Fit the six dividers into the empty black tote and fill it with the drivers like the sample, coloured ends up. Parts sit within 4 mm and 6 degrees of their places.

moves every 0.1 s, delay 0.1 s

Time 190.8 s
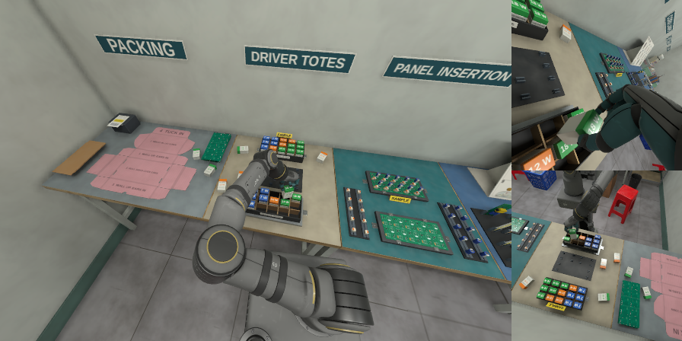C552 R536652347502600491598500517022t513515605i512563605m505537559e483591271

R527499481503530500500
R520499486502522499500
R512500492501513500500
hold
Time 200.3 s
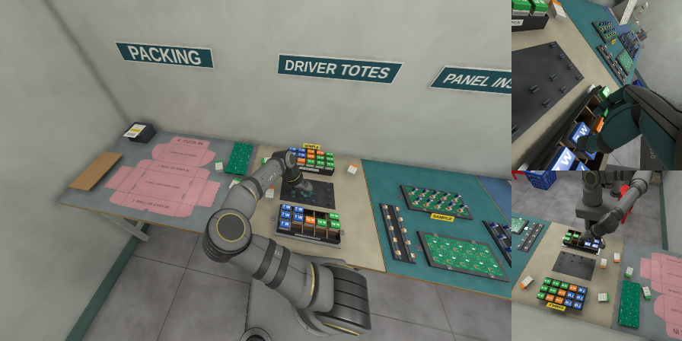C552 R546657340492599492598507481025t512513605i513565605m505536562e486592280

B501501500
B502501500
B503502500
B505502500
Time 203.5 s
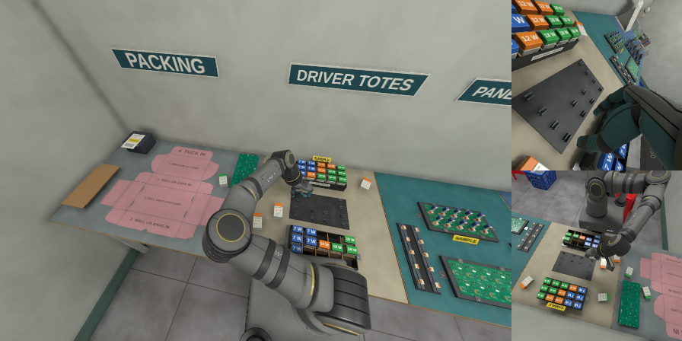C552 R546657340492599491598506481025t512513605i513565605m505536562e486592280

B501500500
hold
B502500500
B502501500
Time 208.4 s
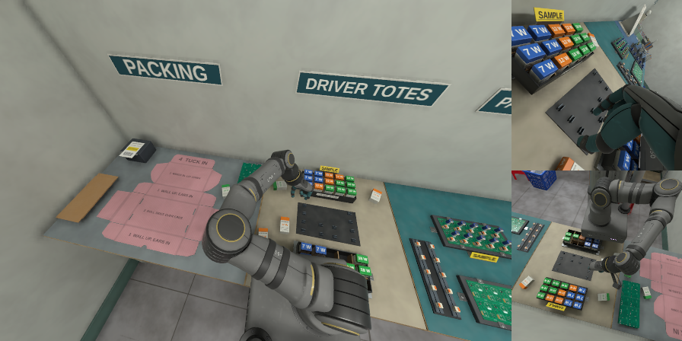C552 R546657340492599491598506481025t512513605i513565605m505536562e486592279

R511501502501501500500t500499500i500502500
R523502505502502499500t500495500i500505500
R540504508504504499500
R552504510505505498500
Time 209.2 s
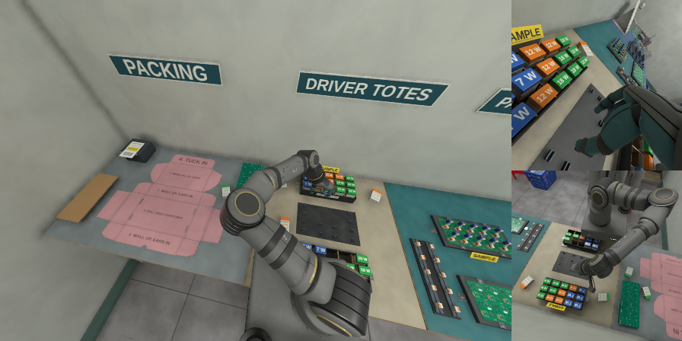C552 R571659345494600500596505473032t512509605i513570605m505536562e493592293

R562506513507507497500
R562506512506506497500
R563506512506506496500
R563506512506506496500
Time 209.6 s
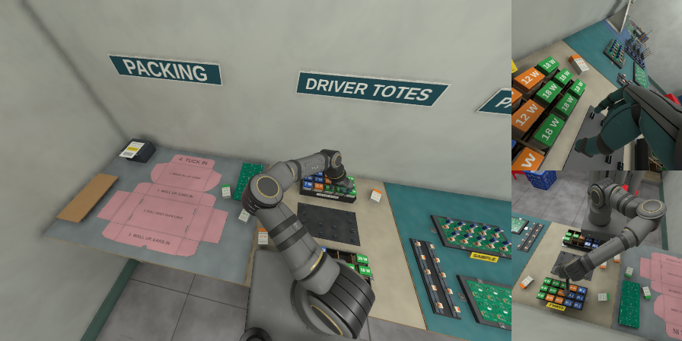C552 R593662350498600508594504466032t512509605i513570605m505536562e505595306

R562506513507506496500
R562505513507507496500e545514523
R562506513506507496500e547517520
R562506513506507496500e550518517
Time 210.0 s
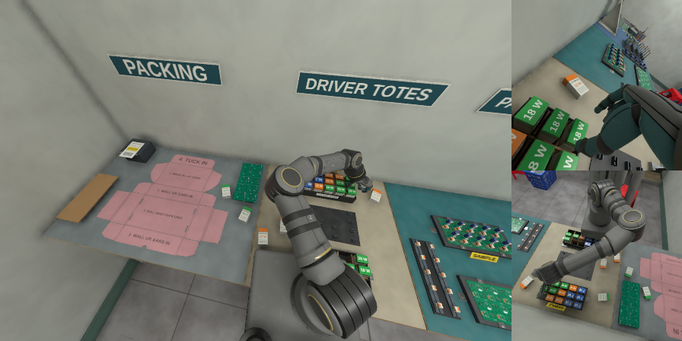C552 R614664354504599515591503458032t512509605i513570605m505536562e520599315

R561507513506506496500e551519513
R559509513507506495500
R555514512507507495500
R548520510507508494500
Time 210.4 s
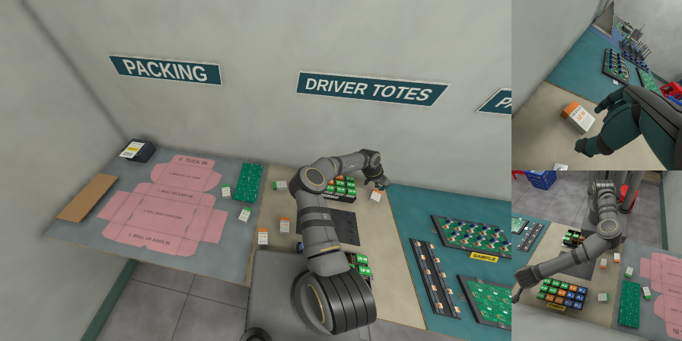C552 R636667359510597521587502451032t512509605i513570605m505536562e538606320

R534526507507508494500
R520527505507507495500
R508520503505505497500
hold
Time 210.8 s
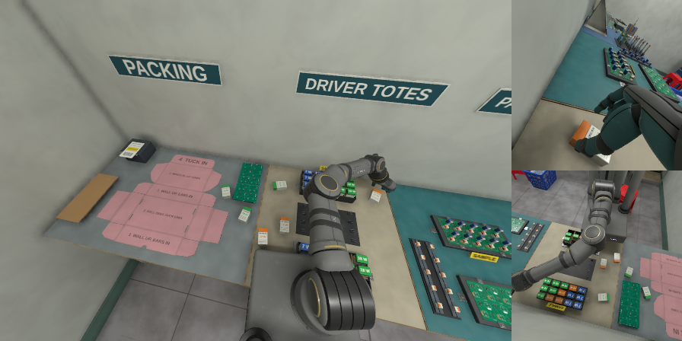C552 R648675361518594527582500443032t512509605i513570605m505536562e551614320

hold
hold
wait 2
R499499500
hold
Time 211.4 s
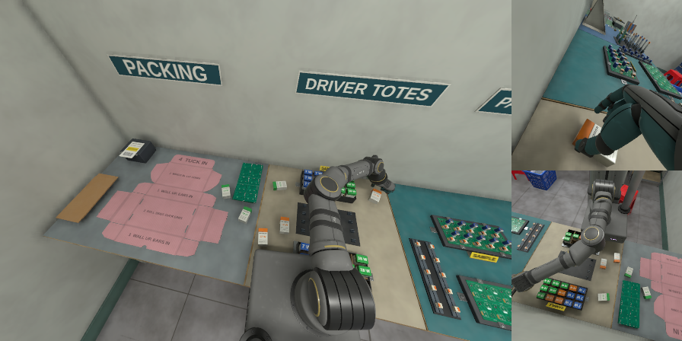C552 R648676361519594528582501442032t512509605i513570605m505536562e551616320

hold
hold
R501508499500501499500
R501516499t500504500i500497500
R501523499499501499500
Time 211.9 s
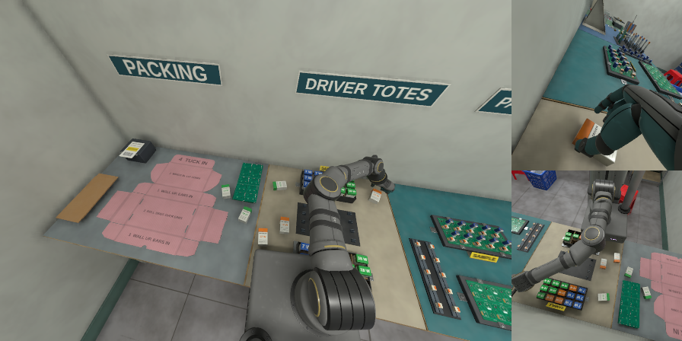C552 R648677361520594528581501442032t512509605i513570605m505536562e551616320

R501521500m500500499
R500515500t501500500m500500501
Rt500502500i500497500m500500499
Ri500498500m500500501
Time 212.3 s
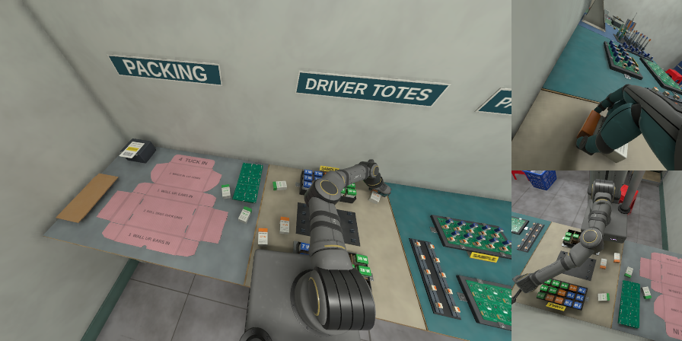C552 R648684361521594527581499441027t512512605i513567605m505536562e553621319

Rt500503500i500497500m500500499
Rm500500501
Rt500505500i500495500
Ri500495500
Rt500500499i500499500
Rt500502499i500498499m500500499
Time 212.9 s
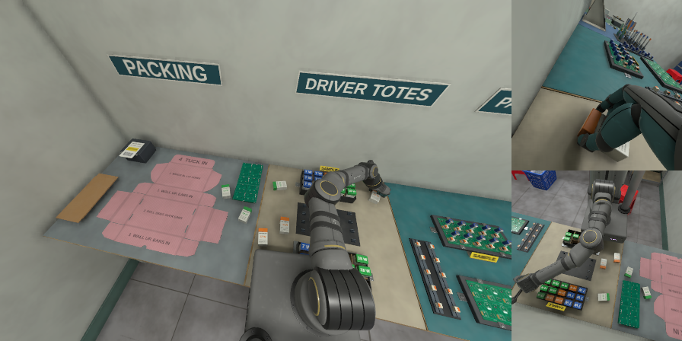C552 R648685361521594527581499441022t513515605i512563605m505536563e553621319

Rm500500498
Rt500504500i500497500
Rm500500498
Rm500500498
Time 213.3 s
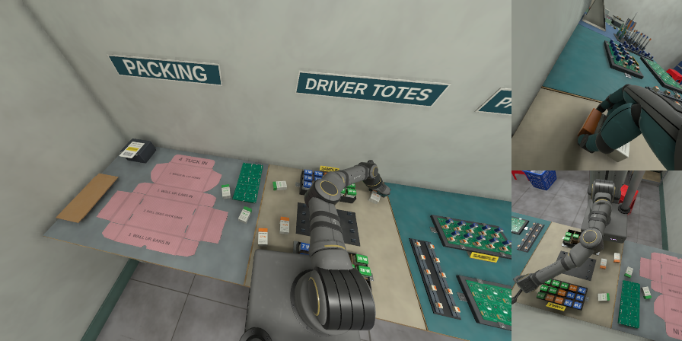C552 R648685361521594527581499441022t513515604i512563605m505536561e553621319

hold
hold
R500489499
R501477499
R500461500e492481503
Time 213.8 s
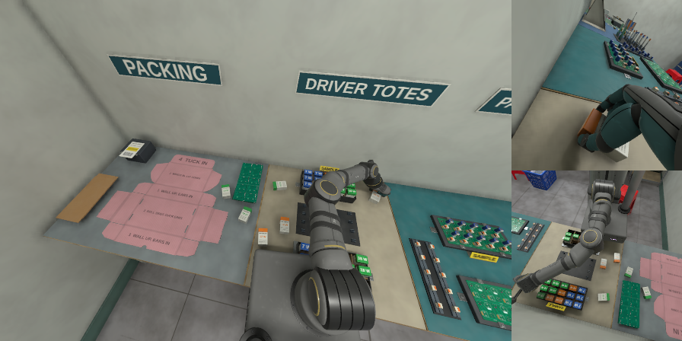C552 R648683361521594527581499441022t513515605i512563606m505536559e553621319

R500452498501499500500e491477504
R500448490503497499500
R501451478505494497500
R501463461506492496500
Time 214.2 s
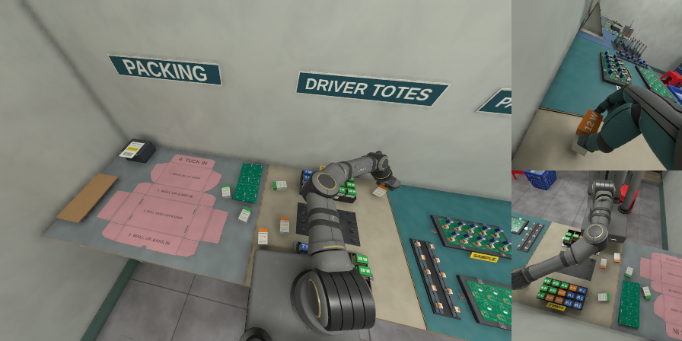C552 R648667359521593530582500443021t513515605i512563606m505536559e549613320

R500476447506491496500
R501486437506492496500
R501491435505492497500
R500495445504494498500e525426467
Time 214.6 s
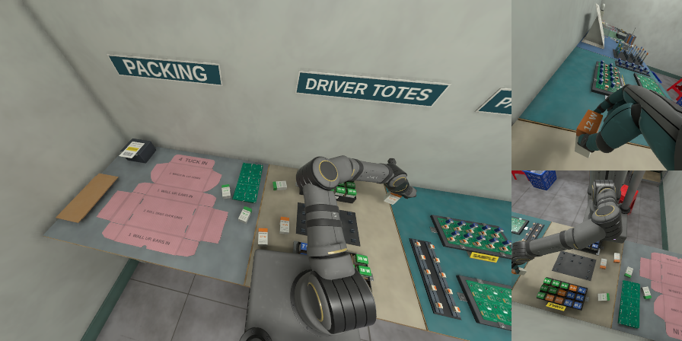C552 R648658342522589540588500452021t513515605i512563606m505536559e542594318

R500498456503496499500
R499500464502497500500
R500495469501497499500
R502489466503495497500
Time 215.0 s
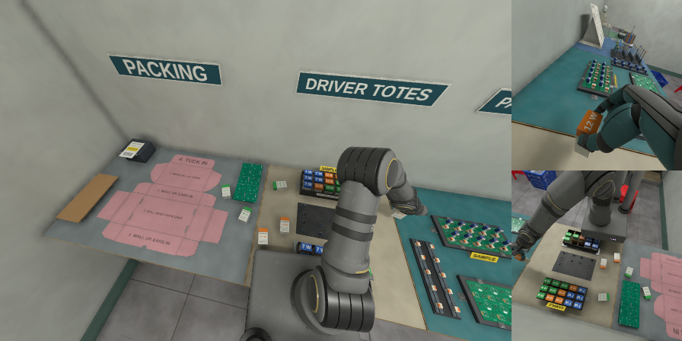C552 R648658326520588544590501456021t512516605i512563606m505536559e555568303

R501489456505493497500
R502489444507492497500
R502489437507491498500
R501489436506491498500
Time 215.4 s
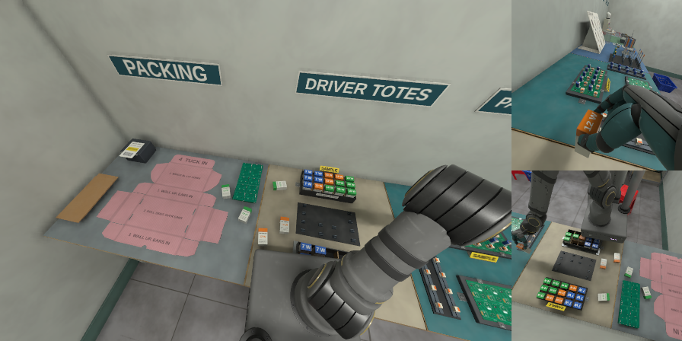C552 R648654310520584551593500463021t512516605i512563606m505536559e569555278

R501491435506491498500
R501491436506492498500
R501492436507492499500
R500493443506493500500
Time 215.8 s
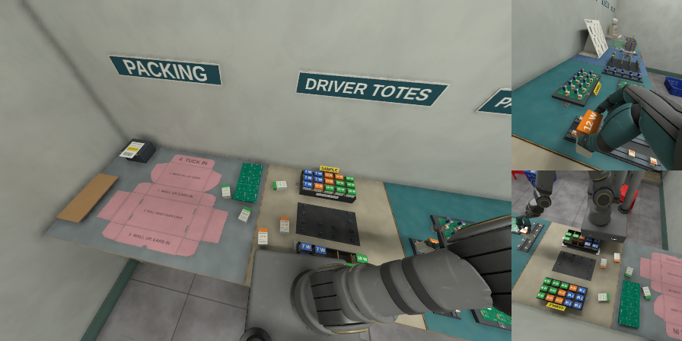C552 R649650288517579559596499473021t512516605i512563606m505536559e571551258

R500495455505494500500
R500497471
R500499486
hold
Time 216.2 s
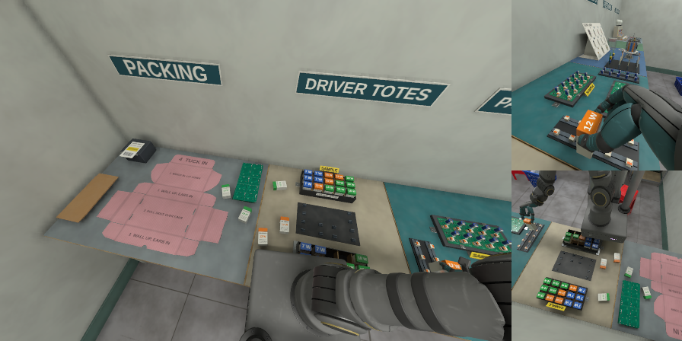C552 R648648274514575564598500479021t512516605i512563606m505536559e570551249

hold
hold
hold
hold
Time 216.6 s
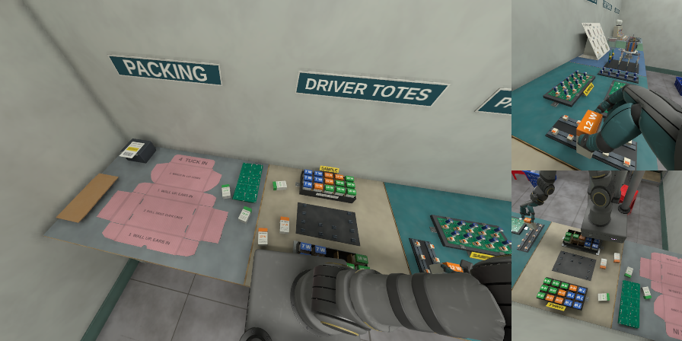C552 R648648273514575564598500479021t512516605i512563606m505536559e570551249

hold
R500500502
hold
hold
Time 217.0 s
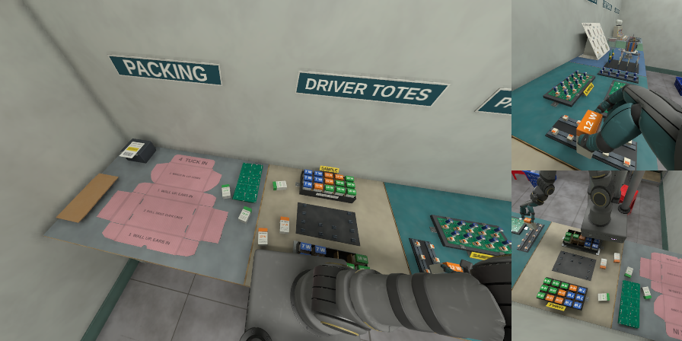C552 R648648273514576564598500479021t512516605i512563606m505536559e570551249

hold
hold
B499505500
B498515500
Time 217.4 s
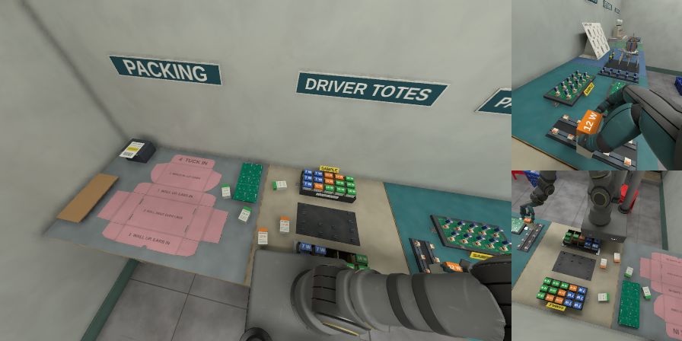C552 R648648273514576564598500479021t512516605i512563606m505536559e570551249

B497526500
B497537500
B495546500
B494555500
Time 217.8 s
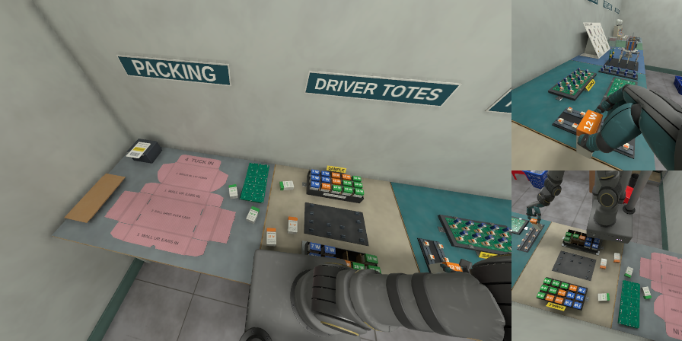C552 R648649273513576564598500479021t512516605i512563606m505536559e572551249

B493562500
B493567500
B493571499
B492573499
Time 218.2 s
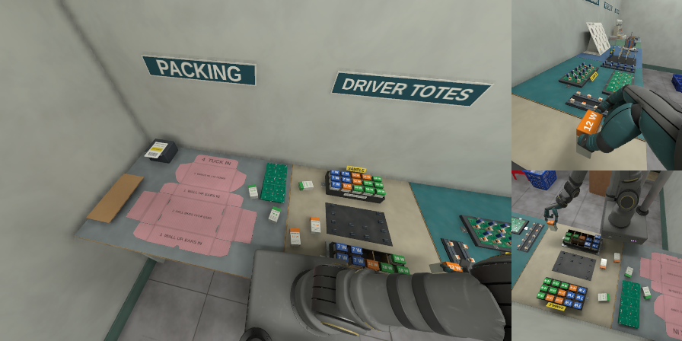C552 R648648273514576564598500479021t512516605i512563606m505536559e574551249

B492573500
B492571500
B493567500
B493562500
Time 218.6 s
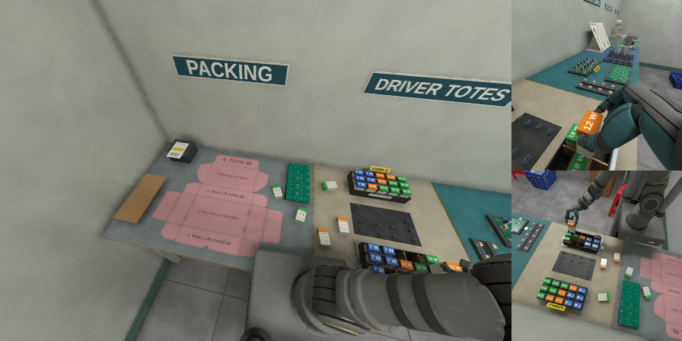C552 R648648273514576564598500479021t512516605i512563606m505536559e574551249

B494555500
B495547500
B496538499
B497527500
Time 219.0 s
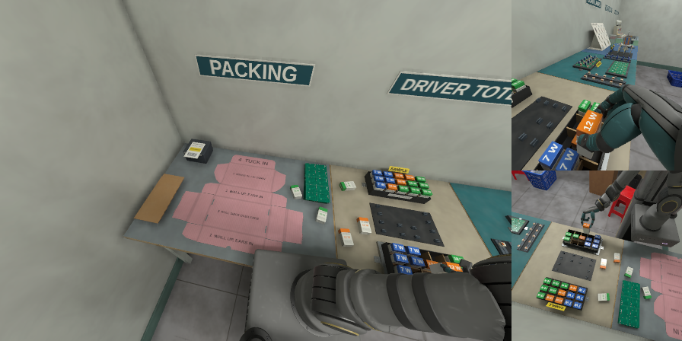C552 R649648273514576564598500479021t512516605i512563606m505536559e573551249

B498516500
hold
hold
hold
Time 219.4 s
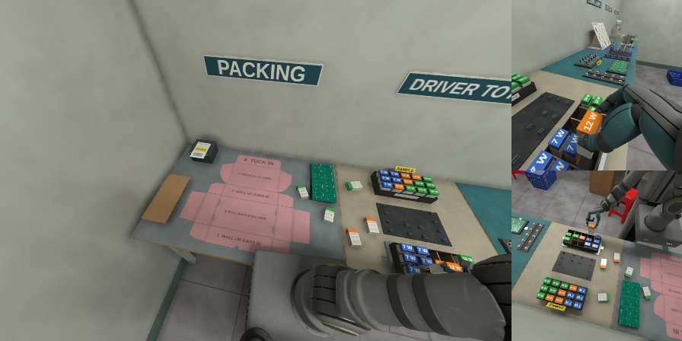C552 R649648273514576564598500479021t512516605i512563606m505536559e571551249

hold
hold
R499504500
R498508500
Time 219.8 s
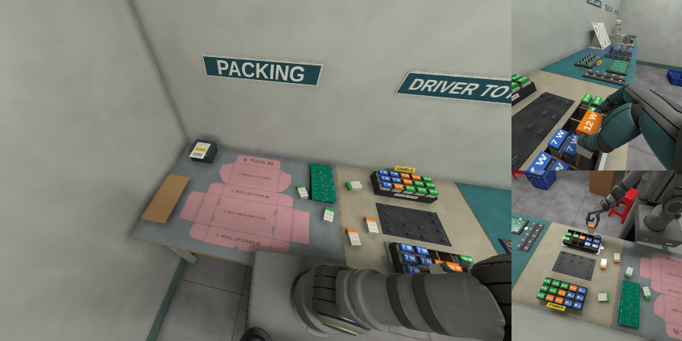C552 R648648273514576564598500479021t512516605i512563606m505536559e570551249

R498511499
R498510500
R499507500
hold
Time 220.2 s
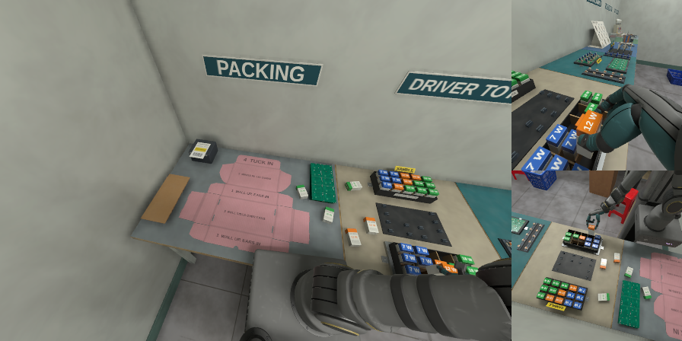C552 R648652273514576564598500479021t512516605i512563606m505536559e572553248

hold
hold
R504505502498500504500t500504499i501495499
R508512503496500507500t500508499i501491499m500500498
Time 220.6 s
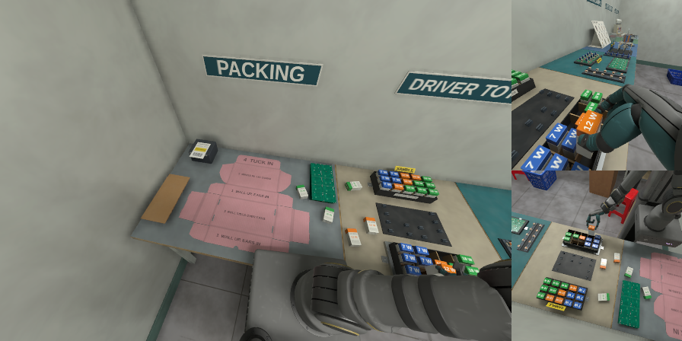C552 R648652273514576564598500479021t512516605i512563606m505536559e573553248

R508522503t501509499m500500497
R504529502
R500532501499500501500i501491498m500500497
R499532501
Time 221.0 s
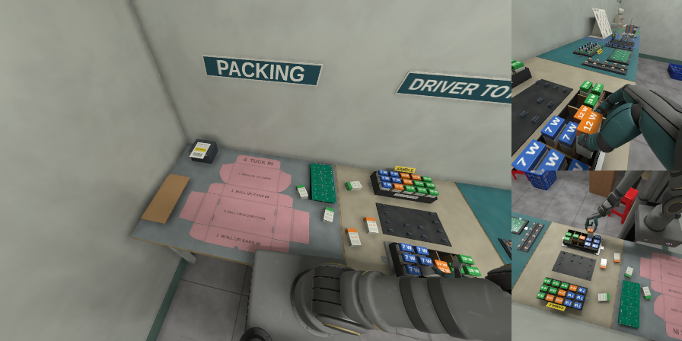C552 R650660273509578562598506479020t512516605i512562606m505536557e578556248

R500529500m500500498
R499525501t501507499i501494499
R499516501t500502500i500498500m500500501
Rt500499500i500501500
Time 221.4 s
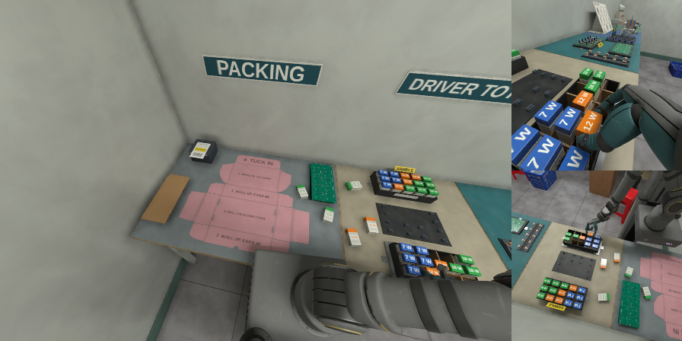C552 R649671273508579561598506479021t513516605i513562605m505536554e586562247

R500501500i500501500
Rt500498500i500502500
Rt500498500i500502500
Rt500498500
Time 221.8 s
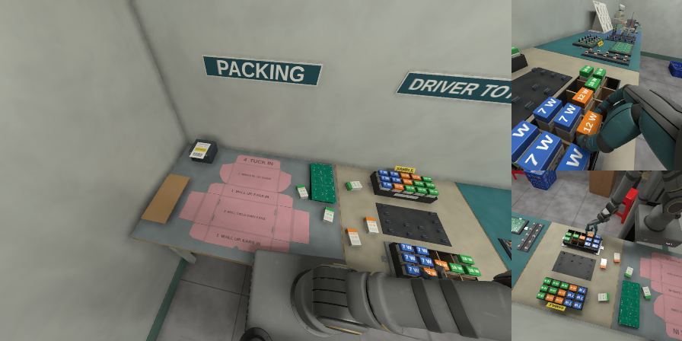C552 R649672273508579561598506479024t512514605i512564605m505537556e588563247

hold
hold
hold
R500488502498501500500
R499476503495502501500t500497500i500503500
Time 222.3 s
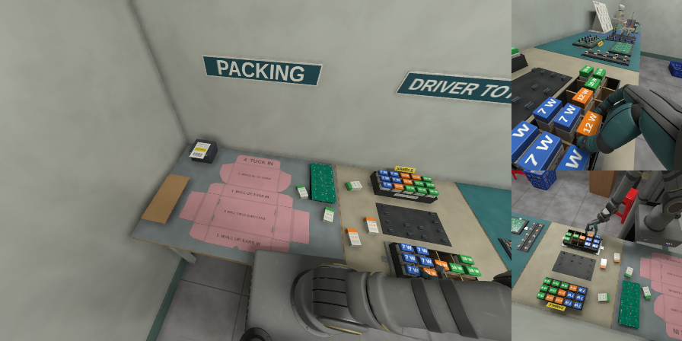C552 R649672273508579561598506479025t512513605i512565605m505537556e588563247

R494462508492502501500t500495500i500505500m500500503
R487458515490503502500t500496500m500500505
R477462525489503502500m500500505
R469471533488503502500m500500504
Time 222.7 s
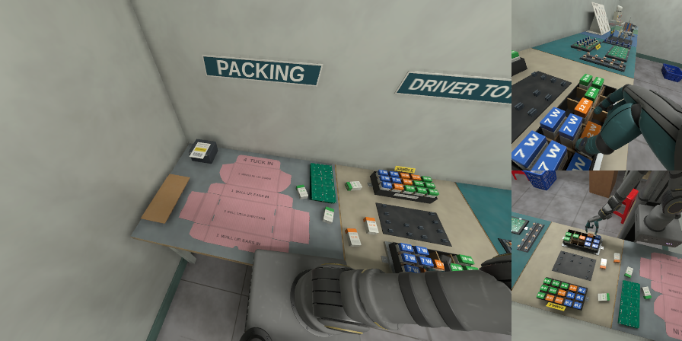C552 R648661275509583555597505476031t512509605i512569605m505536558e577555252

R465483537490502502500
R465491537492502502500
R466497536493502502500
R467499535494502502500
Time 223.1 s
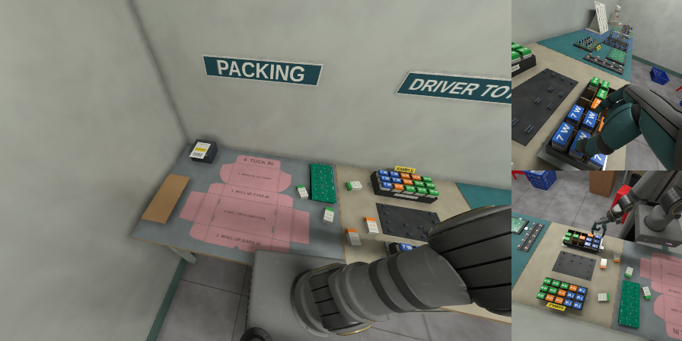C552 R637653286509590543596504472032t512508605i512570605m505536562e562548260

R468500535494501502500
R467500536494501501500
R462500541492502502500
R457500545491503502500
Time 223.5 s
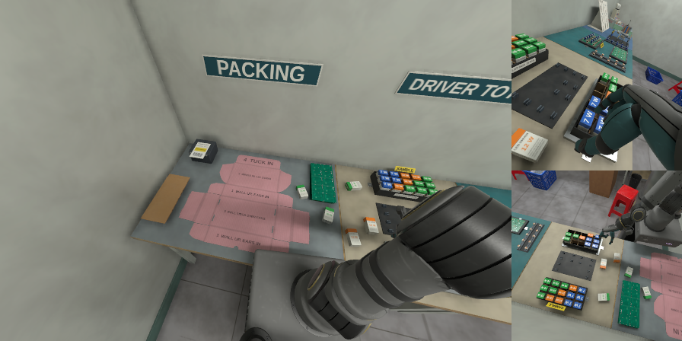C552 R625653298508593537595503470032t512508605i512570605m505536562e555547264

R453500547491503503500
R452501547491502503500
R453500548491502503500
R454502548491502503500
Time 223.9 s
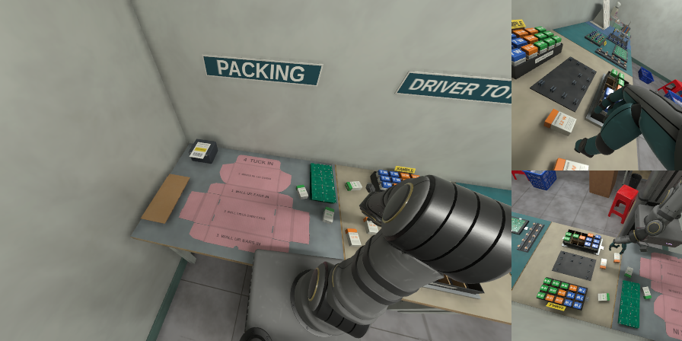C552 R610653313507596526594502467032t512508605i512570605m505536562e551547268

R455505547491502503500
R458512543491502503500
R463522537490502503500
R471533530491503503500
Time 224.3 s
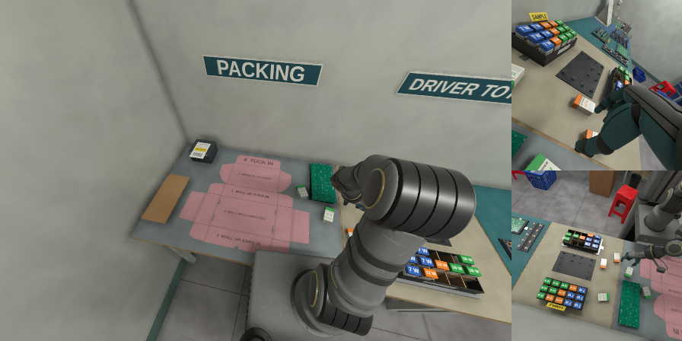C552 R594655329505599515594501465032t512508605i512570605m505536562e550550279

R481541521491502503500
R489544514493502503500
R495541507494501502500
R498533503496501501500
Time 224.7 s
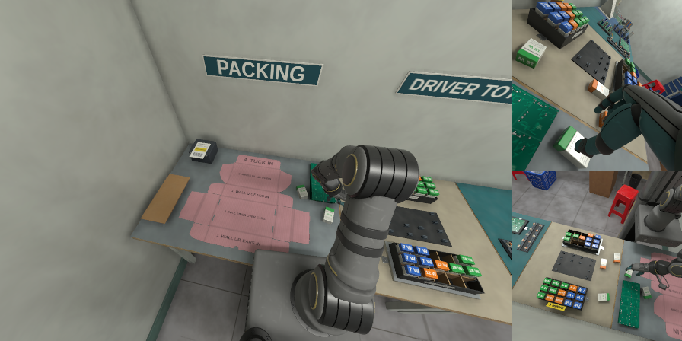C552 R585668338502600504592500462032t512508605i512570605m505536562e551560295

R500519501
hold
hold
hold
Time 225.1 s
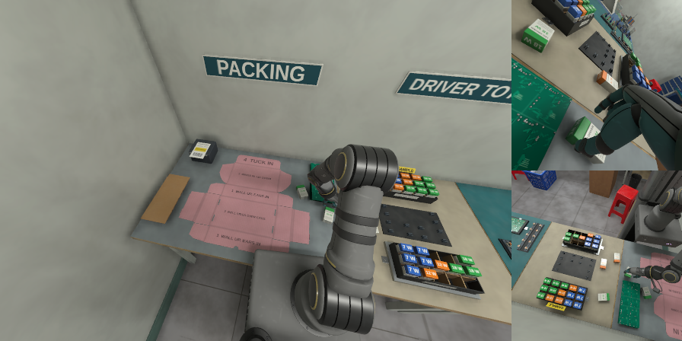C552 R585676338501600500592499461032t512508605i512570605m505536562e552566301

hold
hold
R501499499
hold
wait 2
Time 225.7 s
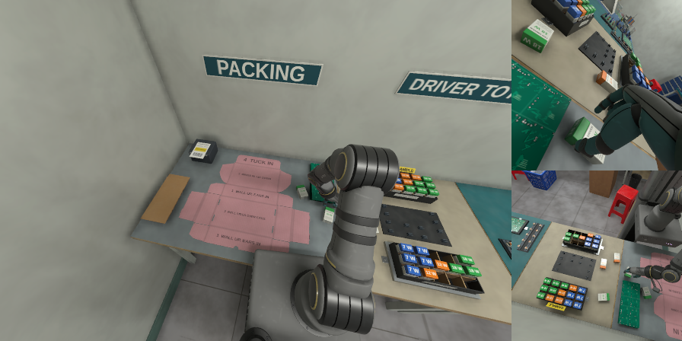C552 R585676338501600500592499461032t512508605i512570605m505536562e552565301

R500508500500500501500
R500517500t500502500i500497500
R500523500t500504500i500495500
R500522500
R500514500t500504500
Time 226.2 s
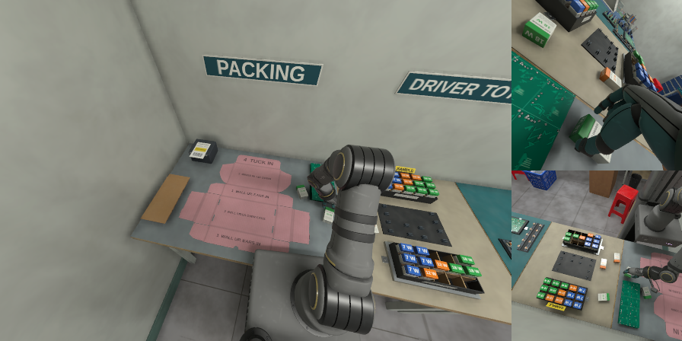C552 R585681338500600500592500461030t512510605i512568605m505536562e553568304

R500507500i501497500m500500499
Rt500501500i500499500m500500501
Rt500502500i500497500m500501500
Ri500497500m500500499
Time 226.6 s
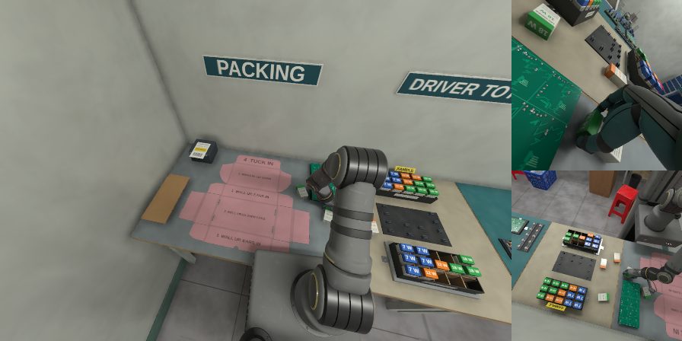C552 R585684338500600500592500461024t512513605i513564605m505536562e553570306

Rt500504500i500495500m499500500
Rt500505500i500499500m500500501
Rt500503499i500497499m500500501
Rm500500499
R500498500m500500498
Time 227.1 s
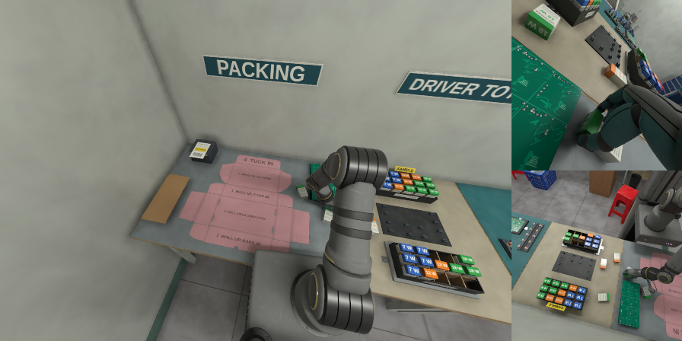C552 R585684338500600500592500461022t512515605i513563605m505537562e553570306

R500488500
R500475500
R500460500
R501450499
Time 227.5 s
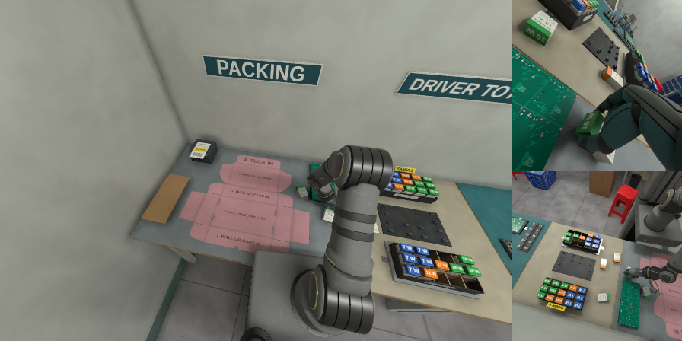C552 R585679338500600500592500461022t512514604i512562605m505537561e553568304

R504441497502499500500
R508440492504498499500
R521450480505497498500m500500499
R535467468506497497500
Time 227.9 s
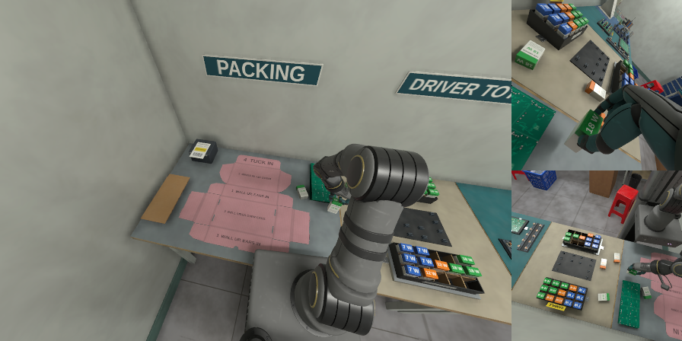C552 R586659337501600504593501463022t512514604i512562605m505537560e552557291

R547483459505497498500
R550493456505496498500
R551497455505496498500
R551499455505497498500
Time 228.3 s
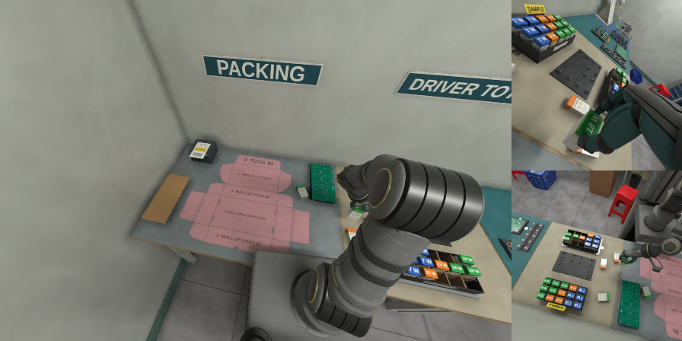C552 R602653323503599510594501467022t512514604i512562605m505537560e552550277

R552499455506497498500
R552499455506497498500
R551499455506497498500
R551499455505497498500
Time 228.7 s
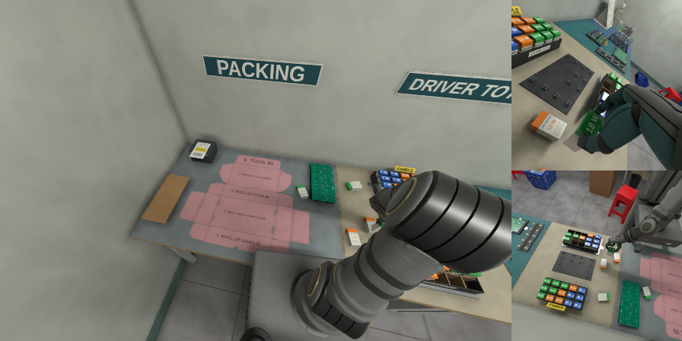C552 R620653307505598518596501471022t512514604i512562605m505537560e554548270

R551499456505497498500
R551498456505497498500
R546499459505497498500
R541499463504497499500
